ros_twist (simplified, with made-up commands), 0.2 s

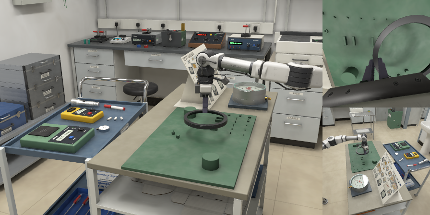R 888 156 98, -1 0 -100, -27 96 0, 12. Base. Camera 549 1543 632, 34 -87 -35, -93 -36 -2

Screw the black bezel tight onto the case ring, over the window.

twist: {linear: {x: -0.035, y: -0.157, z: 0.098}, angular: {x: -0.01, y: -0.01, z: 0.05}}
gripper: {position: 0.000}
cmd_vel: {linear: {x: 0.000, y: 0.000}, angular: {z: 0.00}}
